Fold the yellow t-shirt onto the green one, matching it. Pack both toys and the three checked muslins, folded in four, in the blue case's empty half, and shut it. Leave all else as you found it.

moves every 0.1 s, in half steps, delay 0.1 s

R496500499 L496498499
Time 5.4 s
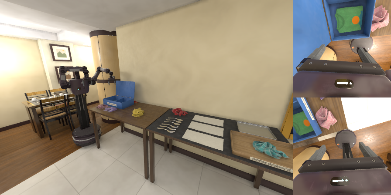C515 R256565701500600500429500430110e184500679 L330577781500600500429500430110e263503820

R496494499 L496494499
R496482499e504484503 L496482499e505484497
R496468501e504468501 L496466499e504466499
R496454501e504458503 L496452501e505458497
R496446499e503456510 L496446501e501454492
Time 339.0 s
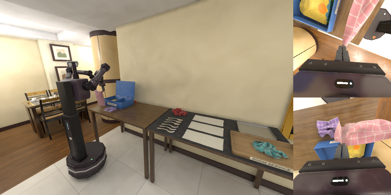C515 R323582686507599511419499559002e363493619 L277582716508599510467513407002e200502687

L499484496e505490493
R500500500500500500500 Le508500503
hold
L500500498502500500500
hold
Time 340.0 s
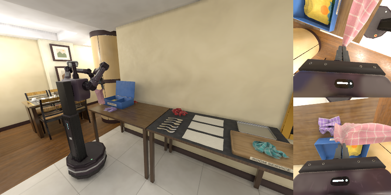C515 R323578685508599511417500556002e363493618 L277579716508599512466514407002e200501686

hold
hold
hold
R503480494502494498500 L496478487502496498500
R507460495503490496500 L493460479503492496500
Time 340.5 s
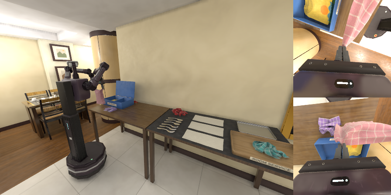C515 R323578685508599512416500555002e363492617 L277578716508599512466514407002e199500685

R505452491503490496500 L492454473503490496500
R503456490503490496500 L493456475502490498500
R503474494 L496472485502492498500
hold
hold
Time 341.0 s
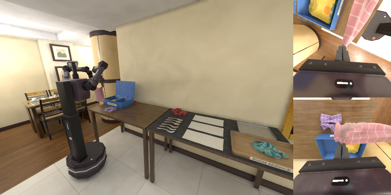C515 R324568683510598514413501548002e362490612 L275568711510598515474517405002e196499682

R502500500
hold
B500497499
B499490498
B499483497
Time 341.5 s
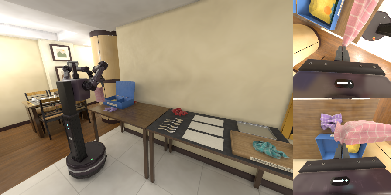C515 R325568684510599514413502549002e364490611 L276569711510598515474517405002e198499681

B499476495
B498468493
B498462492
R503500494502498500500 B498457491
L501498496 B497452490
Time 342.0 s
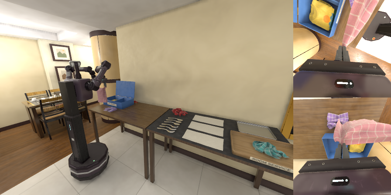C515 R343568674510599514414502551002e381490600 L294569703510598514472517406002e217499675

R498498498 B496446488
B496443487
B496440487
B496437487
B496435487
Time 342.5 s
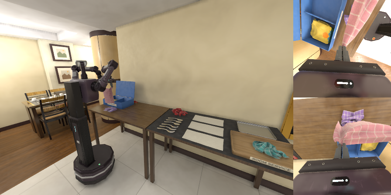C515 R374568656511598514416501554002e410490580 L327569687511598514467517407002e249499662

B496434486
B496435486
B496436486
B496437486
B496440487
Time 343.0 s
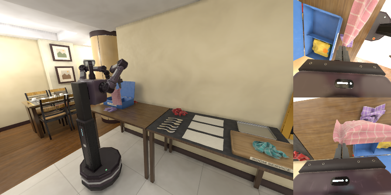C515 R410568634511598513419501559002e441490555 L365569667511598513462517409002e285499647

B496444488
B496447489
B497452490
B498457491
B498463492
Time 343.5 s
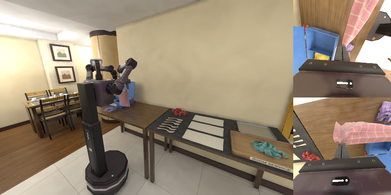C515 R438568613512598513422501562002e465490535 L394568649512598513458517411002e313499633

B498470493
B499477495
B499483497
B499490498
hold
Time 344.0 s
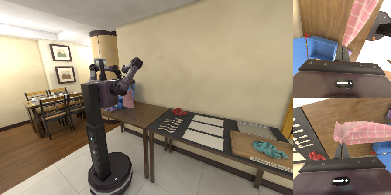C515 R451568604512598513423501564002e474490526 L408569640512598513457517412002e324499626

hold
hold
hold
hold
hold
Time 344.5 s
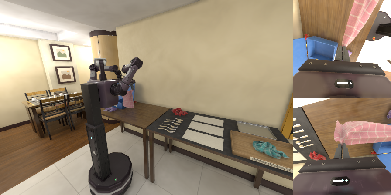C515 R450568604512598513423501564002e474490526 L407569640512598513457517412002e324499627

R502510531500486500500 L494510503500486500500e503496496
R501522569500470502500 L484522512500470500500e503494494
R499526583498464502500 L483526520498466502500e506500501
R501526583498464500500 L483526520498466502500e507506507
R501526579500466500500 L482524516500466502500
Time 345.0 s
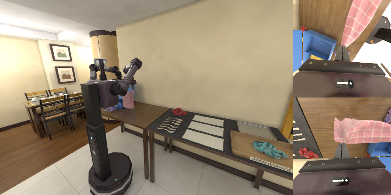C515 R451573618509599513411502546002e470492539 L405573644509599514476515404002e324499626

R502524577502466502500 L482522512500466500500
R502524575502464502500 L483522510500466500500
R502524577500464500500 L484524512500466502500
R501524579500466500500 L484526514498466502500
R501526579500466502500 L484524516498466502500
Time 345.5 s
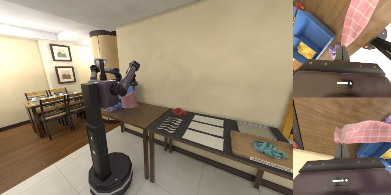C515 R452580641503599514401501514002e462498557 L400581648503599515509515401002e325502630

R501526579500464502500 L484524514500466502500
R501524569500466500500 L487524508500468500500
R502524527500480500500 L493524491498480500500
R504524482500494500500e520514505 L500524472
R505524460500500500500 L505524460498500500500
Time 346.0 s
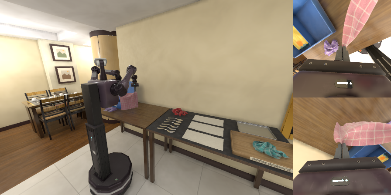C515 R453588656499599512401500489002e458506567 L397588650499599513533513407002e326505633

R508524459498500500500 L508524459496500499500
R505526464 L505526462496500499500
R502528468496500499500 L503528466496500499500
R503528466 L503528466496500499500
R503526462496500499500 L503526464
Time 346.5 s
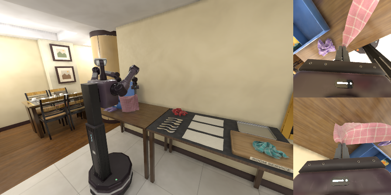C515 R454596647499599510401500489002e464506563 L398596640499600510533510406002e327508635

R505528460 L505526460498500500500
R506530458 L506530458
R506530458 L505530460
R506530458 L505530460
R505530460 L505530460
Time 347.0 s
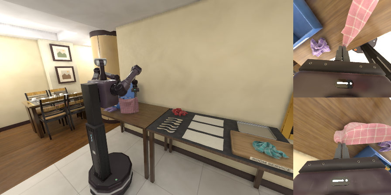C515 R455605635499600509401500489002e472506559 L400605629499600509533509406002e332510638

R503530460e536522489 L503530460
R503530460 L503530460e532504504
R505530460 L505530460
R505530460 L504530458
R505530460 L503530460
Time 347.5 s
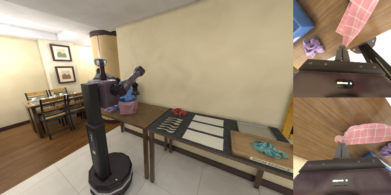C515 R456613626499600509401500489002e480510555 L401613620499600509533509406002e341512639

R503530460e530522486 L503530460
R503530460e534532488 L503530460
R505530460 L505530460
R505532460 L505530462
R503532460e526526485 L503530462
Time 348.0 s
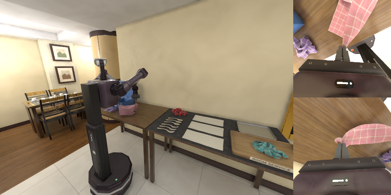C515 R458622615499600509401500489002e488516550 L402622609499600509533509406002e353516640

R503528464e530534486 L501528462
R501516478 L501518476
hold
hold
L496498499
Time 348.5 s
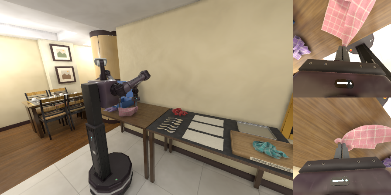C515 R458627609499600509401500489002e492520548 L403627603499600509533509406002e359518640

hold
hold
R500498500
R502498502
hold
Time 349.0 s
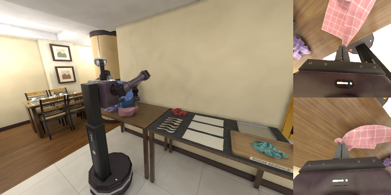C515 R458627610499600509401500489002e492520548 L402627603499600509533508406002e359518640

hold
hold
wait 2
R505514507498504500500 L509508519498504500500
R514528516494510501500 L521516541494510499500e481510509
R517534523492512501500 L524518550492512499500
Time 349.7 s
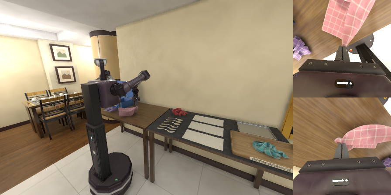C515 R459630611499600507400500491002e491522551 L404629606499600507531507405002e357519641

R515532522492512499500 L524516550492512499500
R514530518494512499500 L524516546492512499500
R514532518494510499500e492534529 L521518541494510499500
R509540521496506499500e494550531 L512520530496506499500
R502548527 L503522521
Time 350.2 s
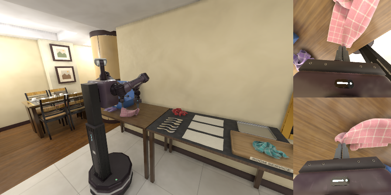C515 R464639617500600500400500502002e489531559 L411634619500600500520500402002e354524643

R500550530 L500524514
R500550530 L500524514
R498550528e484552528 L498524514
R498550528e487558524 L500522514
R500550528 L500522514
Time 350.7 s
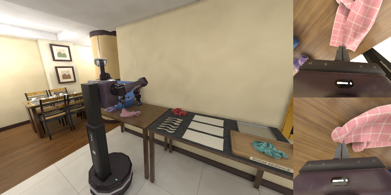C515 R464654626500600500400500502002e484545567 L411641624500600500520500402002e355528645

R502548527502500498509 L500522514
R504528515 L499512508e497518504
R508506503500500500520
R512496498 L499498496
R513496496502500500520
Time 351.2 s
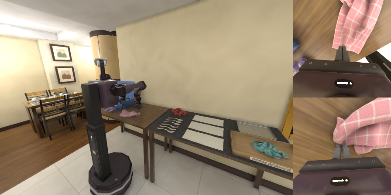C515 R466662631500600500400500502021e481550570 L411645627500600500520500402002e355530646

R512498498
R510492497
R510456497e514490488
R508424497500504500500e519472482
R505442497500516500500
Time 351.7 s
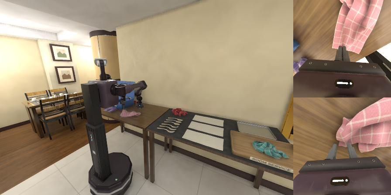C515 R469656631500600501400500503034e485546567 L411645627500600500520500402002e355530646

R500478498498526500500
R500496498498532502500
R500496500498534502500
R501496496498534500500
R499494496500534500500
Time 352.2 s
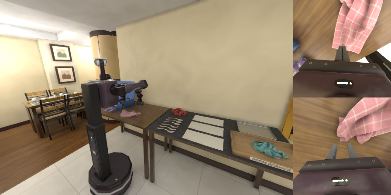C515 R470650631499600499405499530034e486547566 L411645627500600500520500402002e355530646

R499494496500534500500
R498494498500534502500
R500496498500532502500
R500496498498532500500
R500496498498534500500e493498507
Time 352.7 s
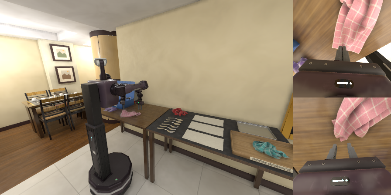C515 R470649631498600499419499559034e487549565 L411645627500600500520500402002e355530646

R498494498500534502500
R498494498500532502500
R501496496500532500500
R500494498500534500500
R498494498498534502500
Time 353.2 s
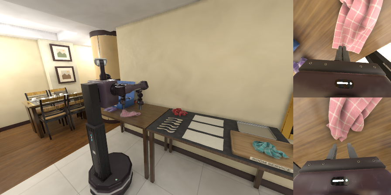C515 R470648631497600500442499582034e488550564 L411645627500600500520500402002e355530646

R498494498498534502500
R498496498500532500500
R500496498500532500500
R501494496498534502500
R500494498498534502500
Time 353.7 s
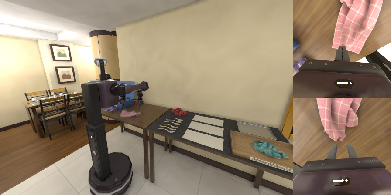C515 R470647631495600499475499597034e489552563 L411645627500600500520500402002e355530646

R498496498500532500500e499496504
R498496498500532500500
R498494498500532500500
R500494498500520500500
hold
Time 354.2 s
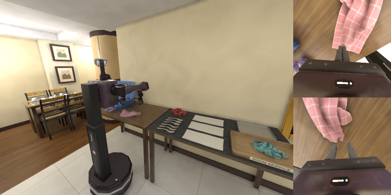C515 R470646631495600500502500600034e490552562 L411645627500600500520500402002e355530646

hold
hold
R496514499498510502497
R496528499498522502495
R494534501498526500500
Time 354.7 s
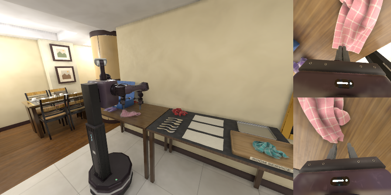C515 R470649631494600500511501599034e489554563 L411645627500600500520500402002e355530646

R496532501498526500500
R494532499496524499500
R496530499498522500500
R496524497500514500500
R499520496500506500496
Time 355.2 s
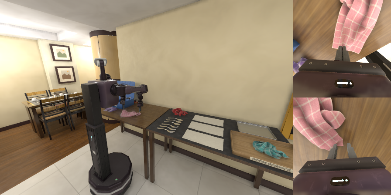C515 R469658631494600499532503595029e486561565 L411645627500600500520500402002e355530646

R499518496
R499518496
R497516495
R497514495
R498508498
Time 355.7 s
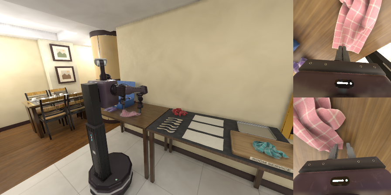C515 R468663631494600498532503595027e485564565 L411645627500600500520500402002e355530646

hold
hold
R501502504
R503502510
R504502513
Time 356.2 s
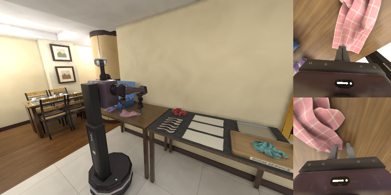C515 R469663632494600498532504595028e484564567 L411645627500600500520500402002e355530646

R504502515
R506500515
R504498513502500500504
R501490504
R501480494
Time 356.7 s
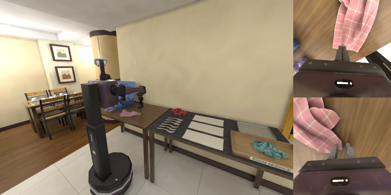C515 R470662636494600499532503595030e481564569 L411645627500600500520500402002e355530646

R498484486500500500500
R493492479
R494498483
R497498494
hold
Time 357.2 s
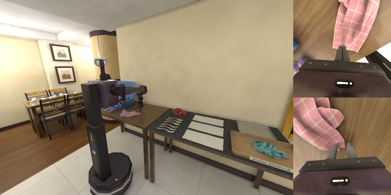C515 R469660633494600499532503595032e484562566 L411645627500600500520500402002e355530646

hold
R498490502503498496469
R497480504507496495500
R498484502
hold
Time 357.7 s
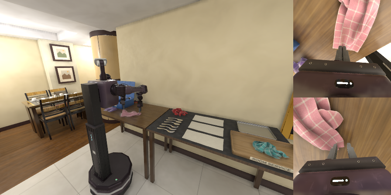C515 R469658634496600501531500595029e485561566 L411645627500600500520500402002e355530646

R498498498500500498500
hold
hold
hold
R499510496
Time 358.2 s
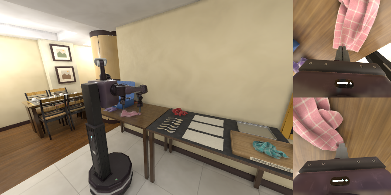C515 R469658634497600501531500595000e485561566 L411645627500600500520500402002e355530646

R499520496
R499524496e489508509
R499522496500500500510
R499512494500500500509
R497502490500500500515
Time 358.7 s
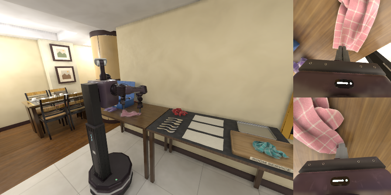C515 R469663634497600501530500595000e484563566 L411645627500600500520500402002e355530646

R498502488
R497502490500500500512
R497500490
R496500487500500500521
R497500490
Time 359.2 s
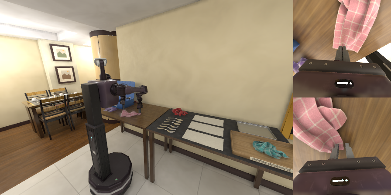C515 R468663631497600501530500595029e486563565 L411645627500600500520500402002e355530646

R497500490
hold
hold
hold
R505500507 L501502504
R510500515 L505506511
